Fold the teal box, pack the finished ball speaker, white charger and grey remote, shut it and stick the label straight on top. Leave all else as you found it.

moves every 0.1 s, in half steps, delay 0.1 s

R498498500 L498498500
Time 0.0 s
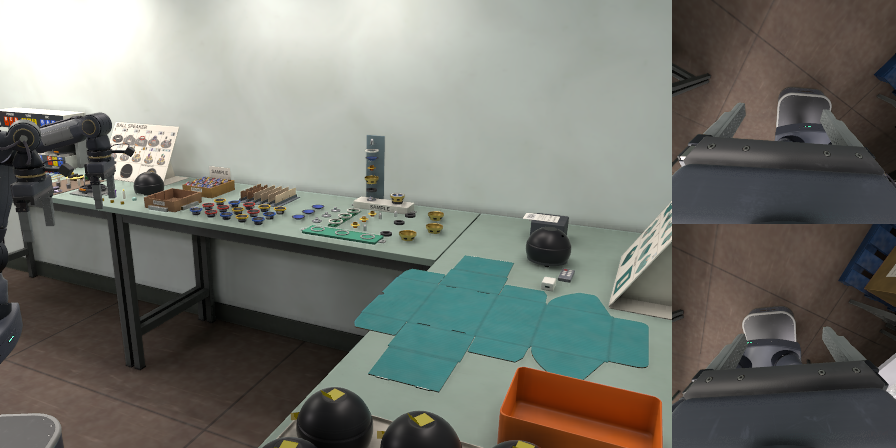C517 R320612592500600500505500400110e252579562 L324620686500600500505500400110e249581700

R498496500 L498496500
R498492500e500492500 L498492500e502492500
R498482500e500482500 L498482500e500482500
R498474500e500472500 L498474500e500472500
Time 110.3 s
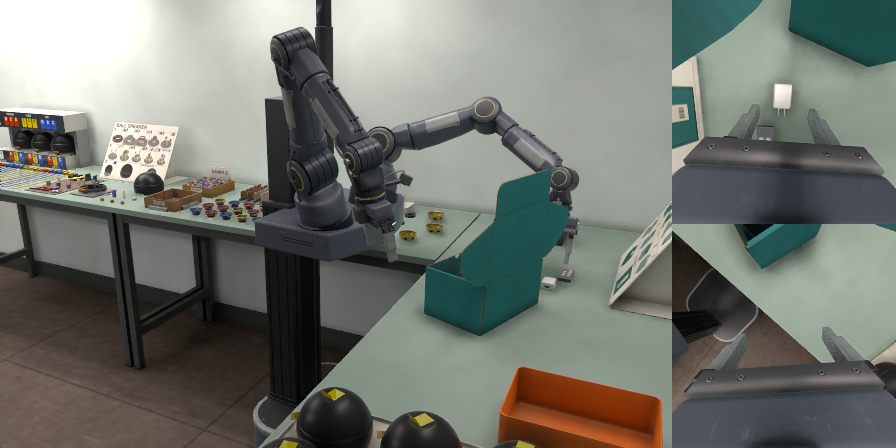C517 R524620577520598507535500406109e473509614 L649654648486596476414500550069e613560714

hold
hold
L498498500
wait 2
L498500502
hold
L498502502
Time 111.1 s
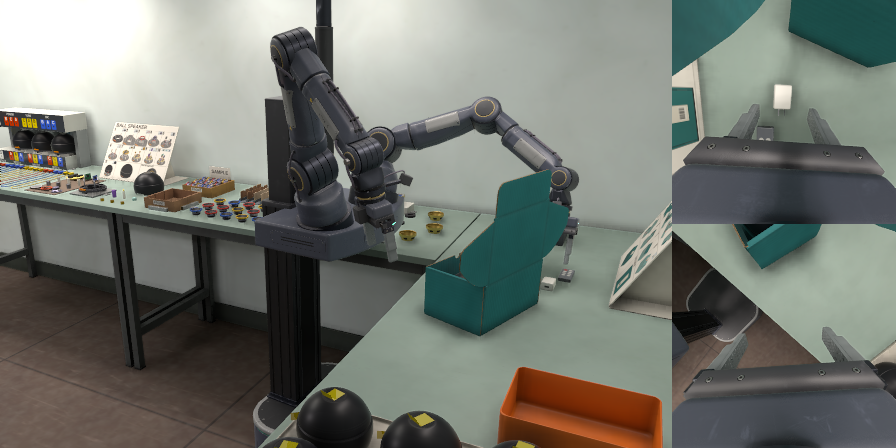C517 R524620577520598507535500406109e473509614 L649654647486596476414500550069e613560714

L498514498
L500530492500502500500
L498542487500504502500
L496546489
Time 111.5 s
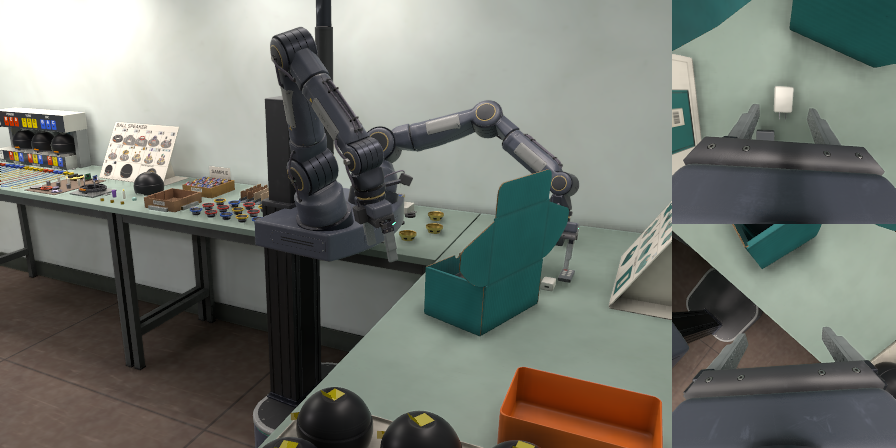C517 R524620577520598507535500406109e473509614 L649659646486596476414500551069e613563713

L494544491500502500500
L493538493
L493534493
L495526495
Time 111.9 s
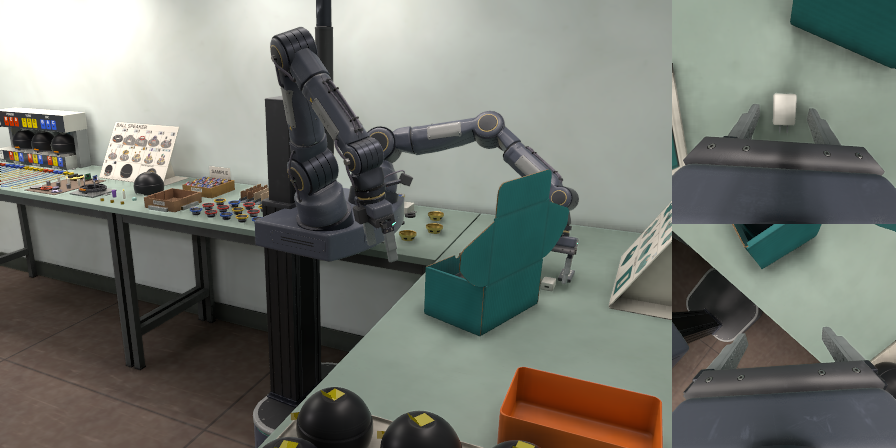C517 R524620577520598507535500406109e473509614 L648667644485596477415499553069e614570709

L496516497
L498504500
hold
L498498502500500500497
hold
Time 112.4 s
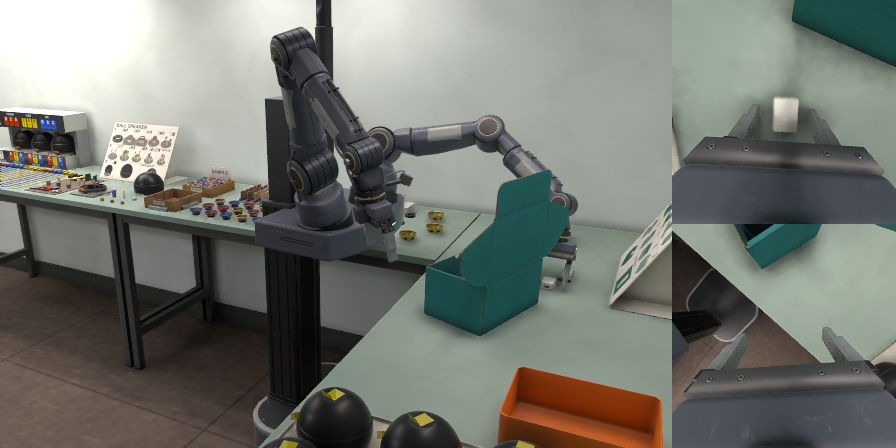C517 R524620577520598507535500406109e473509614 L648671643485596476415500552069e614573708

hold
hold
hold
L500498502500500500497
hold
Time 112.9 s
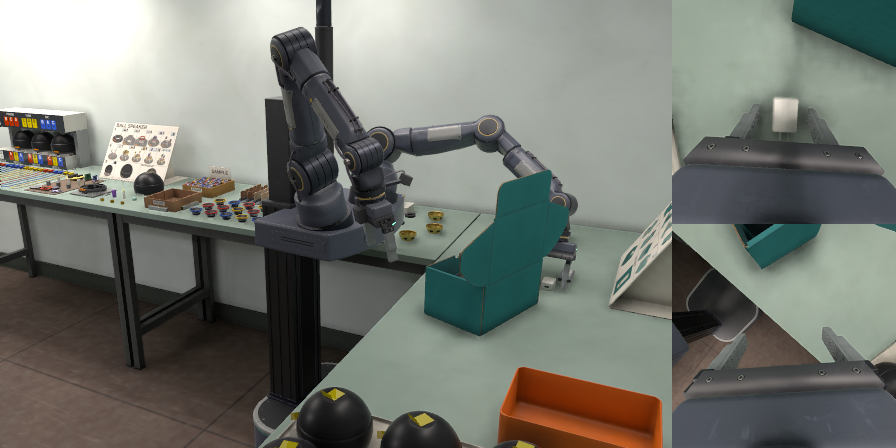C517 R524620577520598507535500406109e473509614 L647671643485596477415500552063e614573708

L498498502500500500497
hold
L500498502500500500497
hold
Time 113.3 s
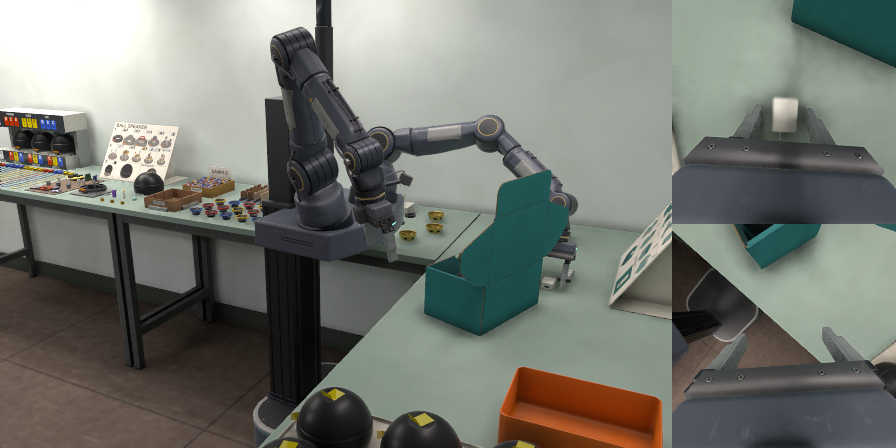C517 R524620577520598507535500406109e473509614 L647671643485596477415499552057e614573708

L500498502500500500497
hold
L498498502500500500497
hold
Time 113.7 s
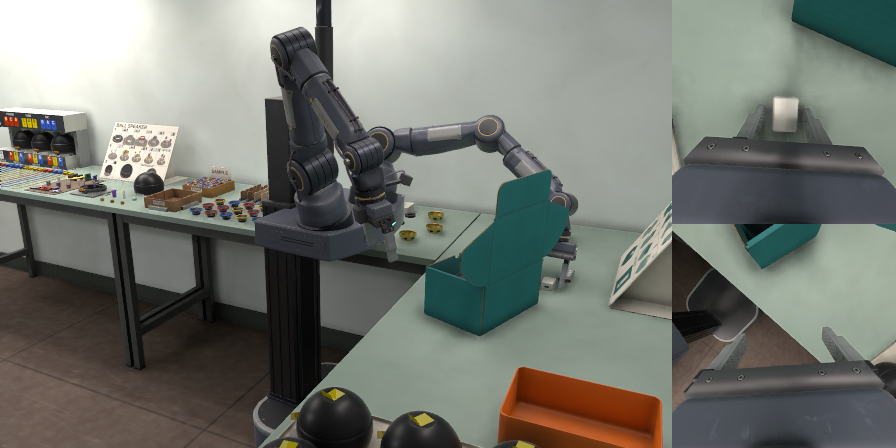C517 R524620577520598507535500406109e473509614 L648671643485596477415499552051e614573708

L498498502498500500497
hold
L500500502500500500497
hold
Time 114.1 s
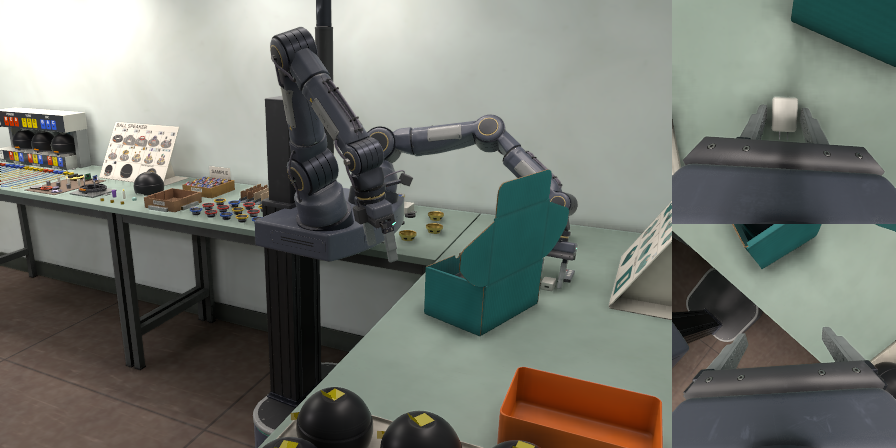C517 R524620577520598507535500406109e473509614 L647671643485596476415500552048e614573709

L498498500500500500497
hold
L500498502500500500497
hold
